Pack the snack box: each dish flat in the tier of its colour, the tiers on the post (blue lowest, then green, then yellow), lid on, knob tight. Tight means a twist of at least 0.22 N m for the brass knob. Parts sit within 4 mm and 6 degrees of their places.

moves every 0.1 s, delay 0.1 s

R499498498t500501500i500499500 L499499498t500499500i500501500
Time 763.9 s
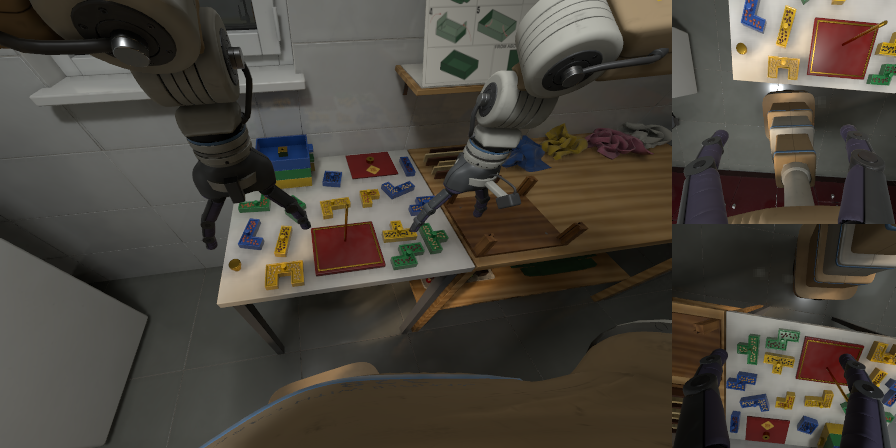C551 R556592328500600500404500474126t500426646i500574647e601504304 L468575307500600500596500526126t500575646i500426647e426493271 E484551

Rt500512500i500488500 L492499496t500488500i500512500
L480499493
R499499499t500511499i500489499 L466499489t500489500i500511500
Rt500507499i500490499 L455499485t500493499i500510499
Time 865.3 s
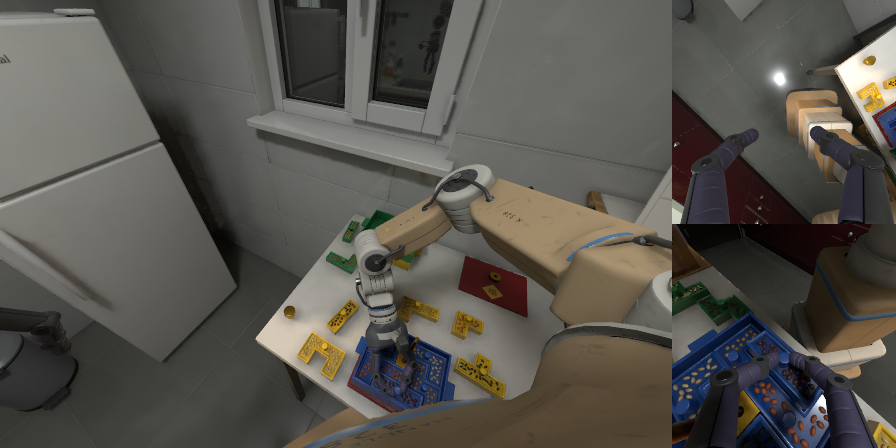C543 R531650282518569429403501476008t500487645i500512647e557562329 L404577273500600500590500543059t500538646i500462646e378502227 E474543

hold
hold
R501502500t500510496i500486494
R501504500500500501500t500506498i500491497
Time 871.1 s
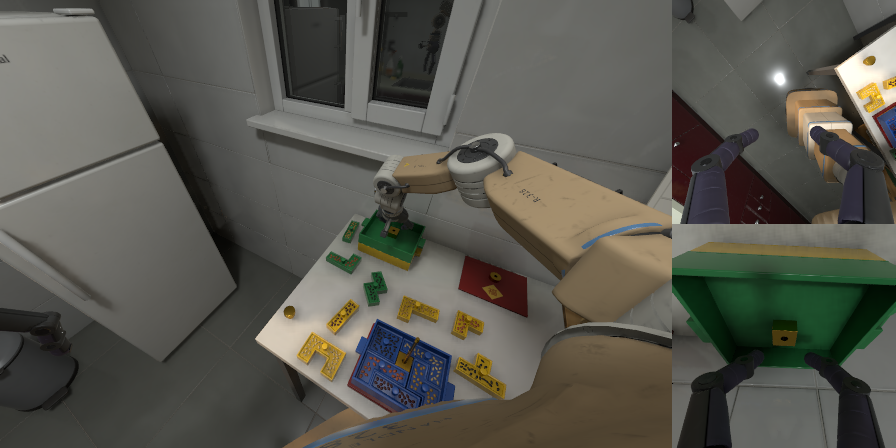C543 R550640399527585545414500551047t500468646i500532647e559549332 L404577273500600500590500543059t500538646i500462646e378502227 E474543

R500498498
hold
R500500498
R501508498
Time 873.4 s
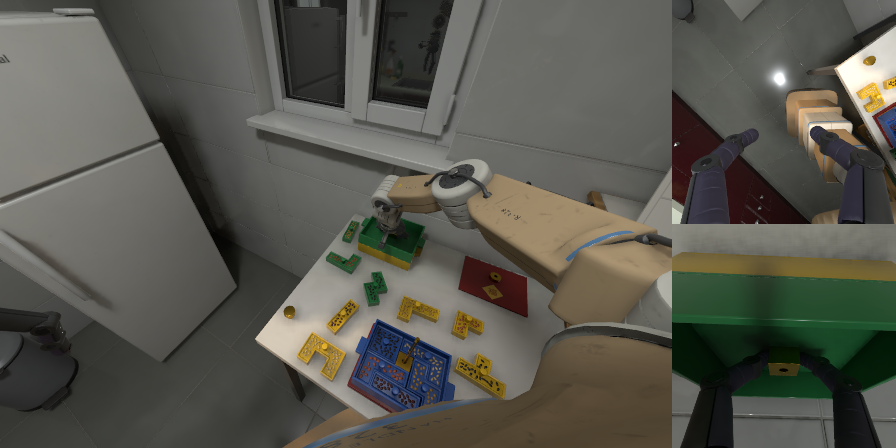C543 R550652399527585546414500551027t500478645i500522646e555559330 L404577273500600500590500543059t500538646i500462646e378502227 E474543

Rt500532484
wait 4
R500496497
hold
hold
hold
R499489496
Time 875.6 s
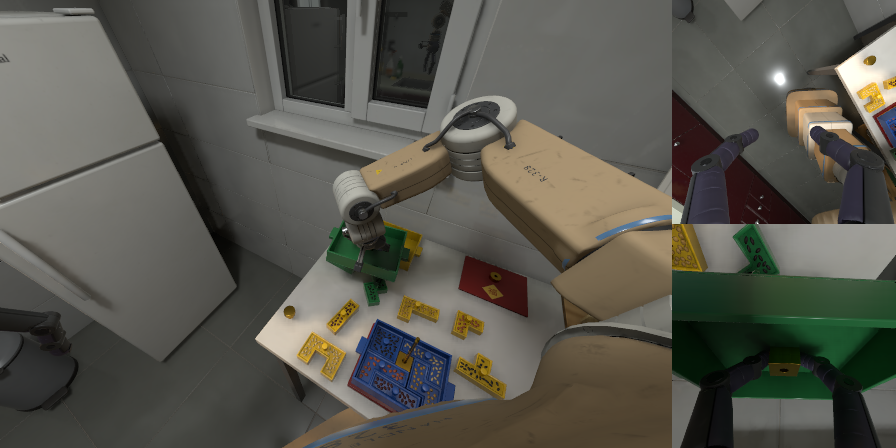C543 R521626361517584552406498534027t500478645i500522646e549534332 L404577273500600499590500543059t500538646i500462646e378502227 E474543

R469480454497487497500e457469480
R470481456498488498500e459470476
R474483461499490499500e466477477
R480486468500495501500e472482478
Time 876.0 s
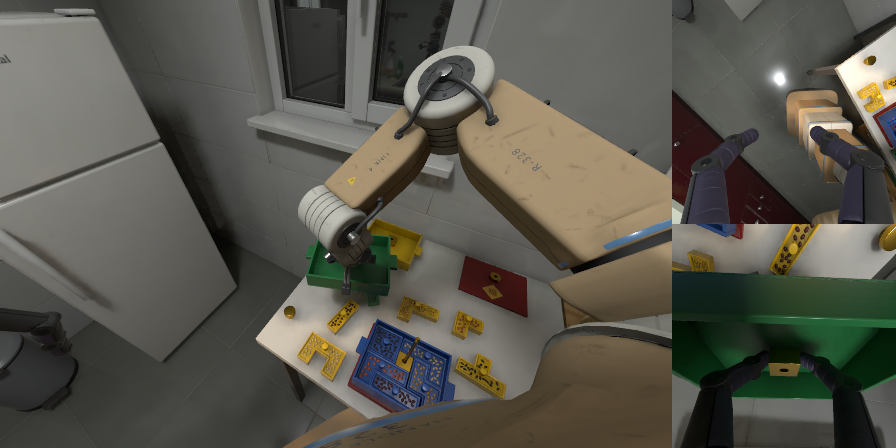C543 R508619343509585552401501516027t500478645i500522646e532520324 L404577273500600500590500543059t500538646i500462646e379502227 E474543

R487491478501500502500e479487482
R494495489e488493489
R499498497500501501500e497498497
hold
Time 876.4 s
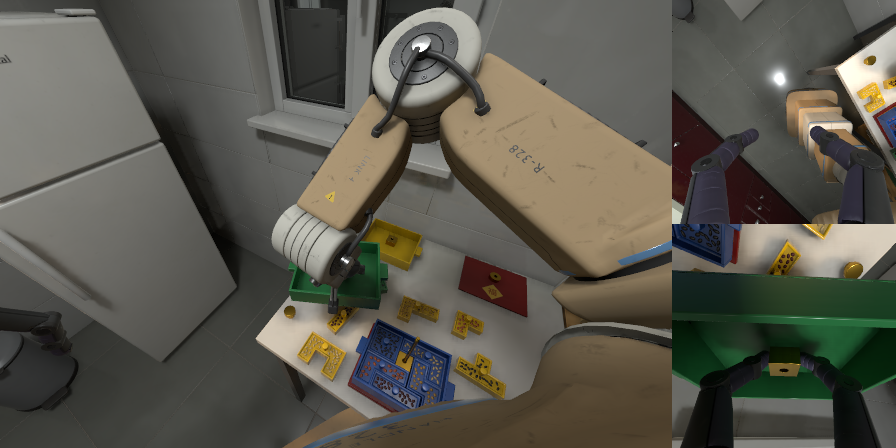C543 R501615334506584553401500512027t500478645i500522646e522514316 L404578273500600500590500543059t500538646i500462646e379502227 E474543

hold
hold
R501498498
B498501496
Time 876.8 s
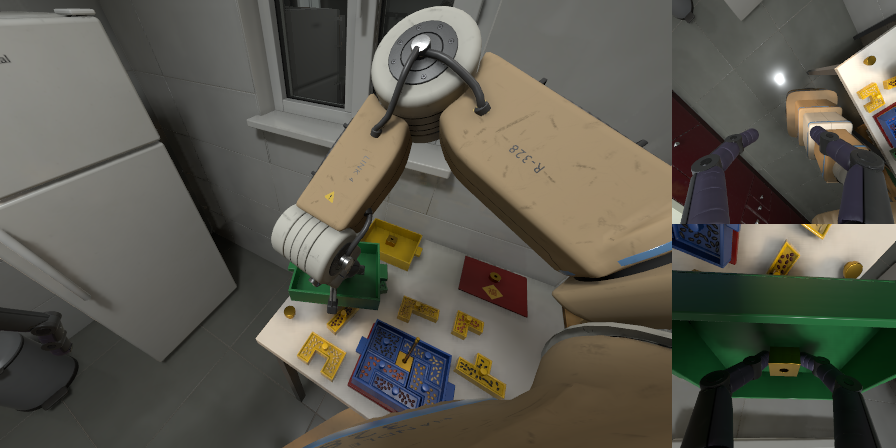C543 R501615334506585553401499512027t500478645i500522646e522514316 L404577273500600500590500543059t500538646i500462646e379502227 E474543

B491503484
B482506468
R503497497 B473509453
B466512440
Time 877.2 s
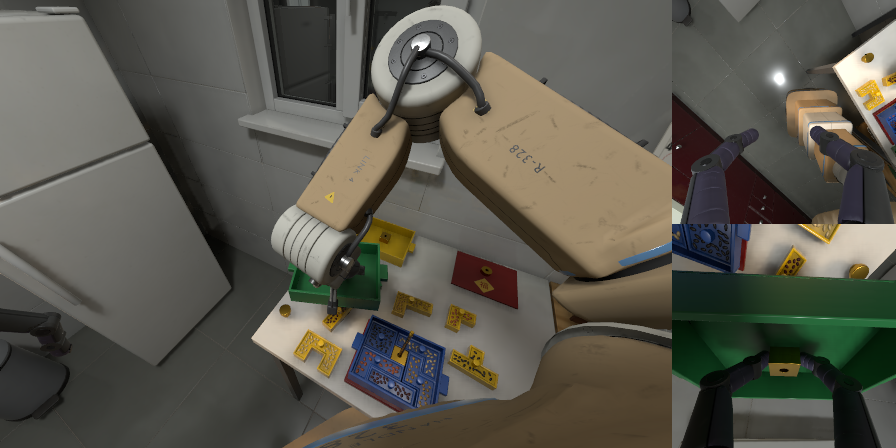C543 R501615333506585553401500512027t500478645i500522646e522514315 L404578273500600499590500543059t500538646i500462646e379502225 E474543

B462513433
B461514431
B463513434
B469511443
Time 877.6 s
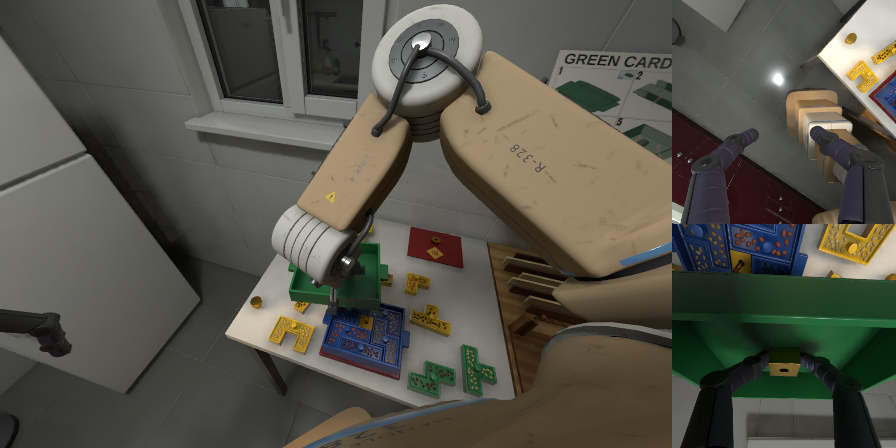C543 R501615333506585553401499512027t500478645i500522646e522514316 L404577273500600500590500543059t500538646i500462646e378502227 E474543

B476508456
B484506471
hold
hold
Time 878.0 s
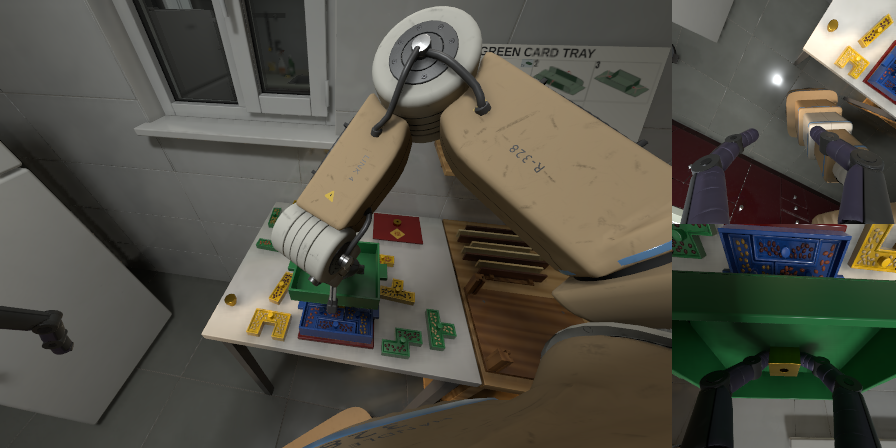C543 R500615334506585553401499512027t500478645i500522646e522514317 L404577274500600500590500543059t500538646i500462646e378502228 E474543

hold
hold
hold
hold
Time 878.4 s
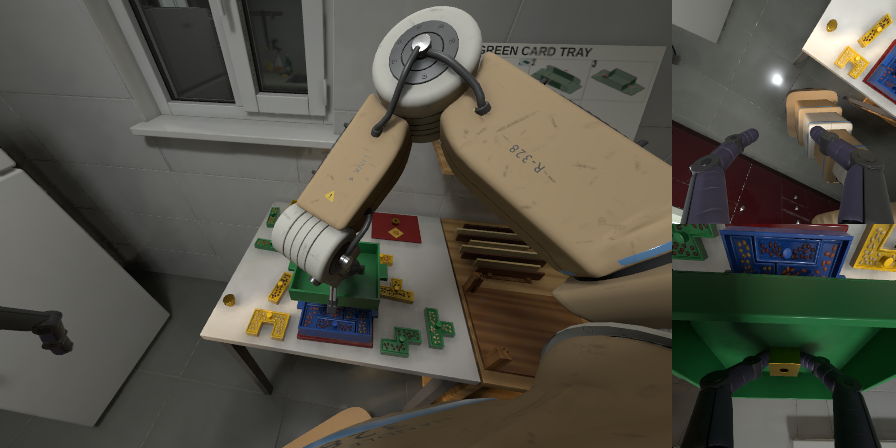C543 R501615334506585553401499512027t500478645i500522646e522514316 L404578273500600500590500543059t500538646i500462646e379502227 E474543

hold
hold
R502502499
R502505499499500500500
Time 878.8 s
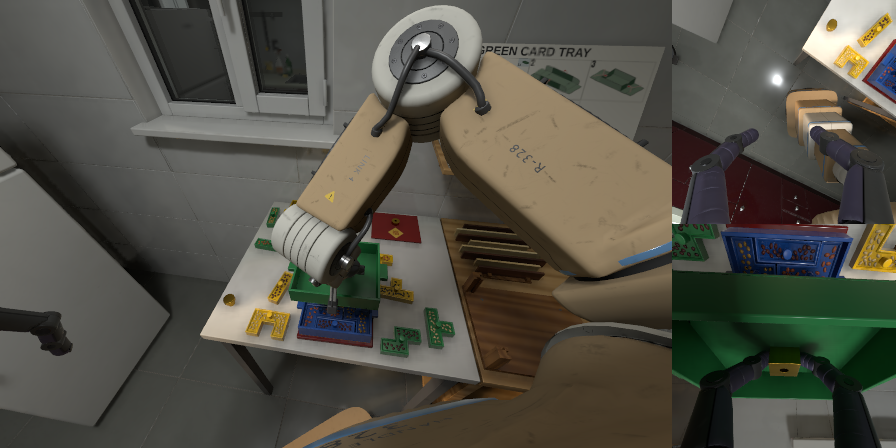C543 R501615334506585553401499512027t500478645i500522646e522514316 L404577273500600500590500543059t500538646i500462646e379502227 E474543

R502506499
R502506499
R501506499
R501506499
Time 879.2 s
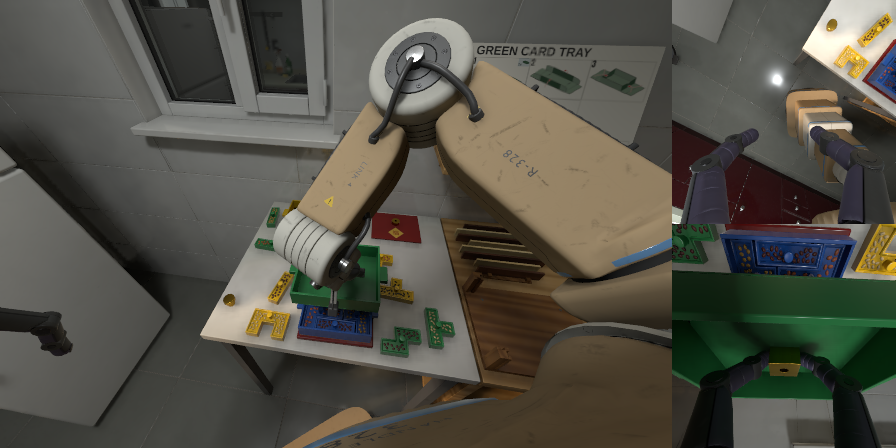C543 R501618333506585552401500512027t500478645i500522646e522516317 L404577273500600500590500543059t500538646i500462646e379502227 E474543

hold
hold
hold
hold
R502499499
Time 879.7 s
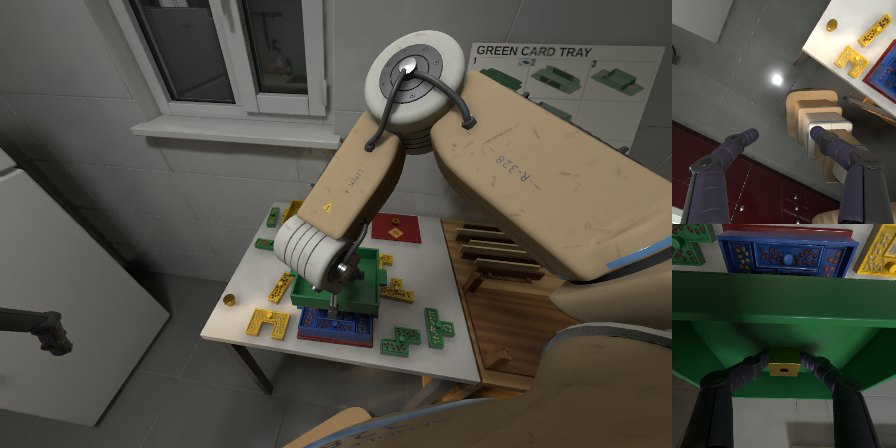C543 R501620333506585552401500512027t500478645i500522646e521518317 L404577273500600500590500543059t500538646i500462646e379502227 E474543

R503500500
hold
hold
hold
R501510499
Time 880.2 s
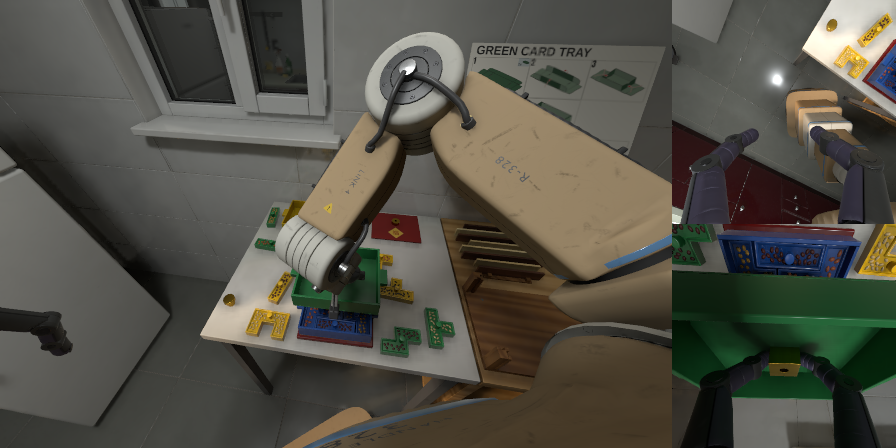C543 R501620334506585552401500512027t500478645i500522646e521519317 L404577273500600500590500543059t500538646i500462646e379502227 E474543

R501524499500500501500
R501534498
R501538498499500501500
R501538498499500502500e502539507
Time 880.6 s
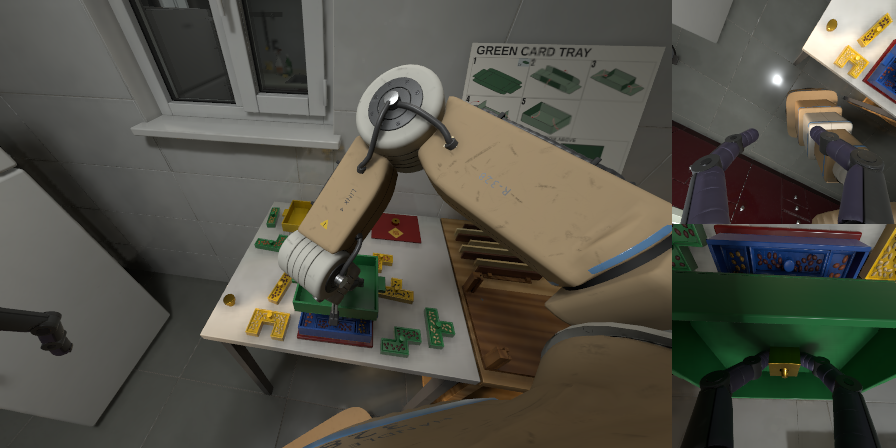C543 R501630334506585552401499512027t500478645i500522646e519527318 L404577273500600500590500543059t500538646i500462646e379502227 E474543

R501535498e506540507
R502526498e507533505
R502516499e505521502
R501509499e503511501
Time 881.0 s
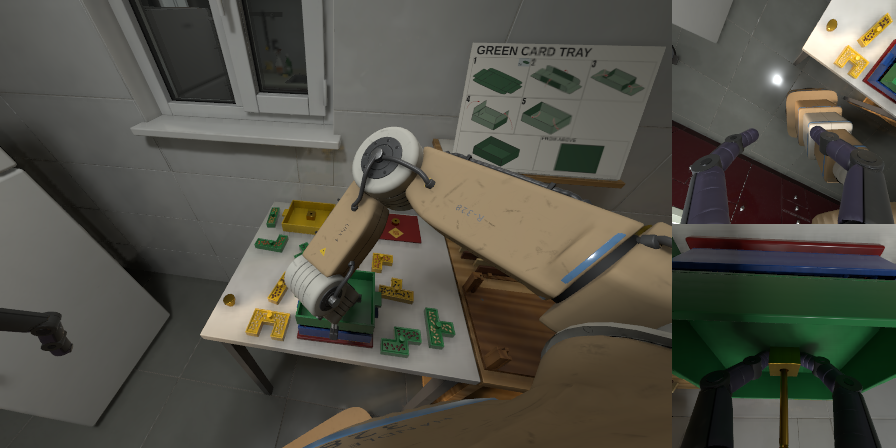C543 R501645333505586551401498513027t500478645i500522646e520543320 L404577273500600500590500543059t500538646i500462646e379502227 E474543

R501507499
R501503499
hold
hold
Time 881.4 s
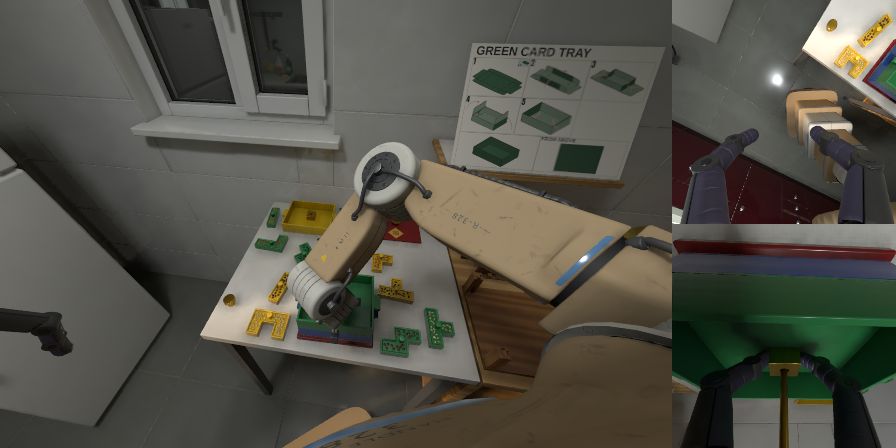C543 R501649333505586551401498512027t500478645i500522646e521547320 L404578273500600500590500543059t500538646i500462646e379502227 E474543

R501499499t500516494i500474489
Rt500501500i500499500
Rt500498500i500502500
Rt500496500i500504500
Rt500493500i500506500
Rt500492500i500507500
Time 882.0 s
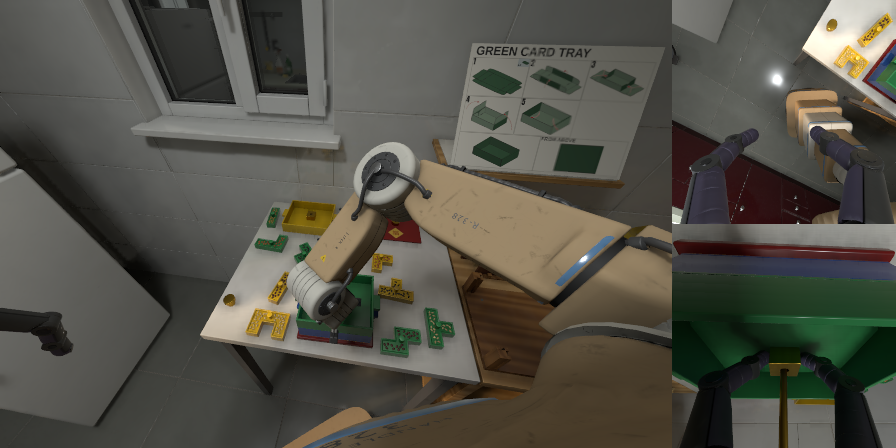C543 R501649333504586551401498512033t500475646i500525647e521547320 L404578273500600500590500543059t500538646i500462646e379502227 E474543

Rt500495501i500504500
hold
R502494499500499500500
R502486499
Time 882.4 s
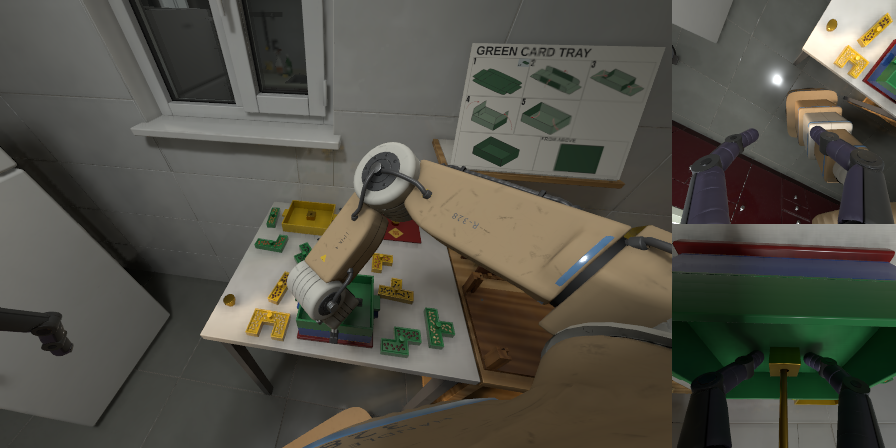C543 R501649333504586551401498512045t500469646i500531647e521547320 L404578273500600500590500543059t500538646i500462646e379502227 E474543

R507476496497494496500
R515468490491486490500
R528469485485475485500t500512500i500488500
R540477479480464484500t500509498i500488497
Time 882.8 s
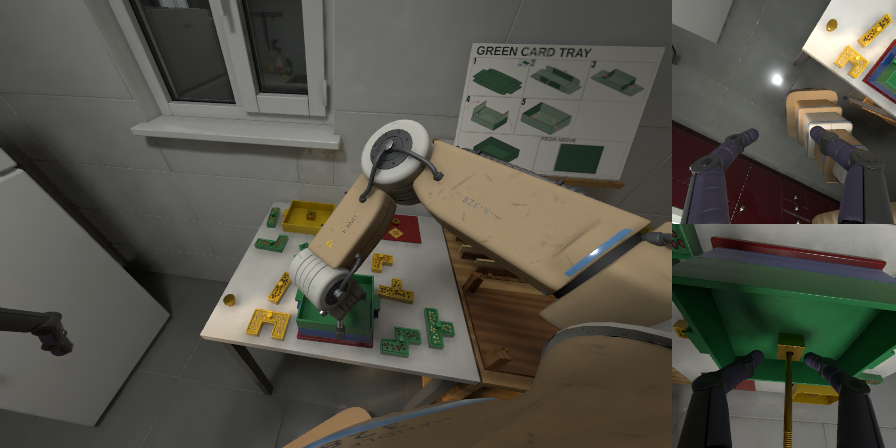C543 R504640331505588547400505502046t500468646i500531647e524538323 L404578273500600500590500543059t500538646i500462646e379502227 E474543

R547487476477458487500t500504500i500496500e570484524
R550495477478457491500t500502500i500497500e587505522
R551505478480454495500t500514496i500483494e591522514
R548517479484453497500t500504500i500497500e580528503
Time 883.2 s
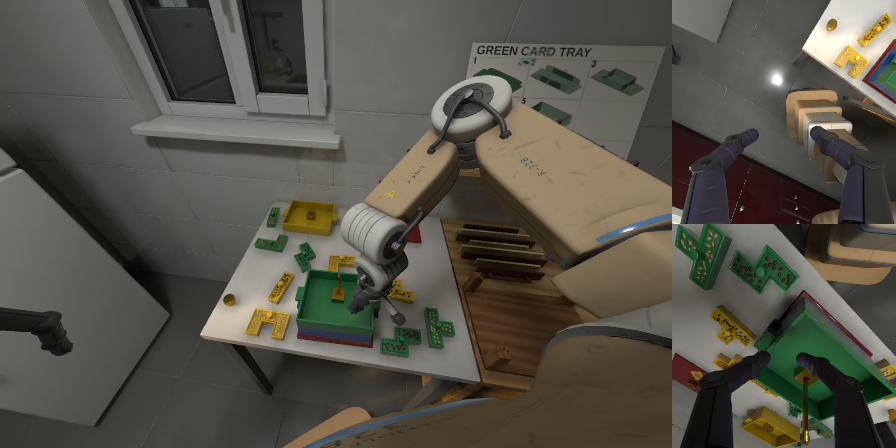C543 R522634321503598521418514444030t500476646i500523646e552531332 L404577273500600500590500543059t500538646i500462646e379502227 E474543

R542526480488454498500t500510497i500486496e566534494
R534531483492459498500t500495502i500507503 L500499498
R524530487495469499500
R514525492497481499500i500508503e516524493
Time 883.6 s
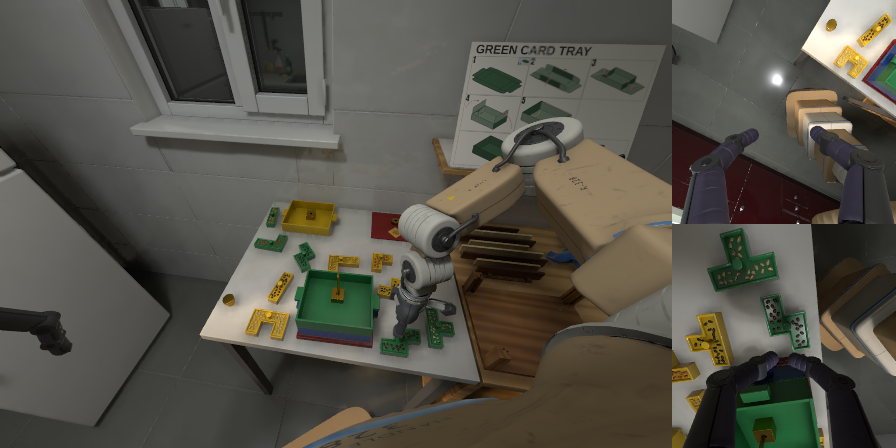C543 R540646312499600501475501403012t500484645i500513644e581546330 L404577273500600500590500543059t500538646i500462646e378502227 E474543

R506516496499492500500e509517495
Re505509497
R500500499
hold
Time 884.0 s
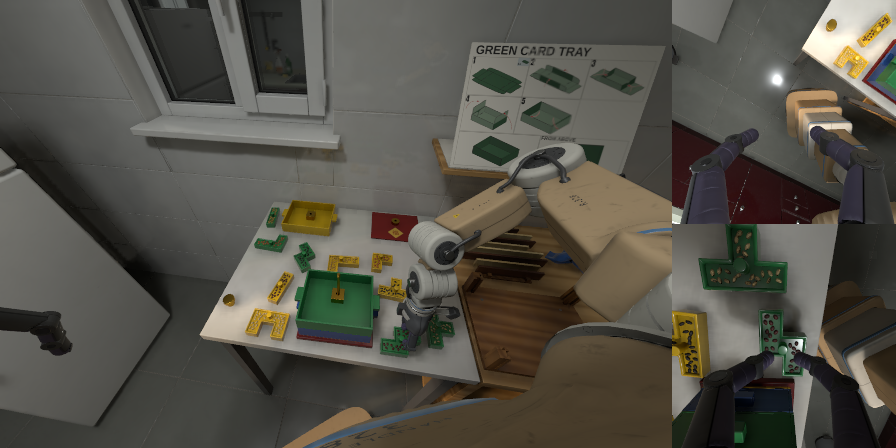C543 R543652311499600499486499401022t500480646i500519647e584551328 L404577273500600500590500543059t500538646i500462646e378502227 E474543

hold
R500499499500499500500
R500500499
R500507499
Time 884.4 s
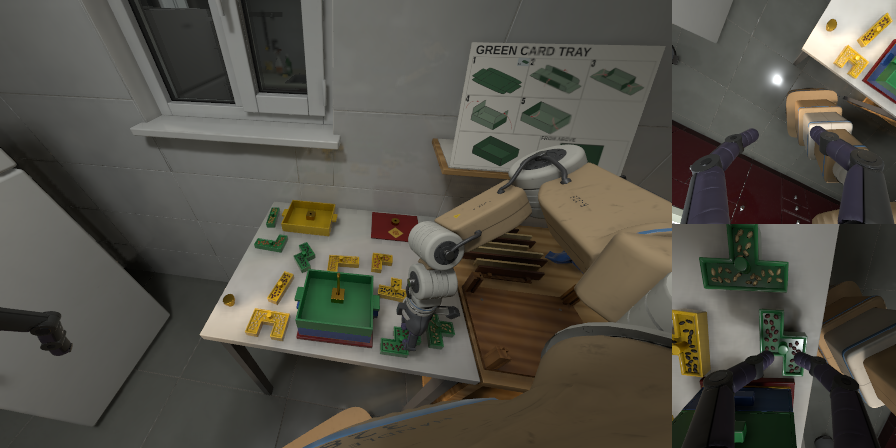C543 R543652311499600499487499401022t500480646i500519647e584551328 L404577273500600500590500543059t500538646i500462646e378502227 E474543

R500514499501500499500
R500515499
R500513499
R500507500
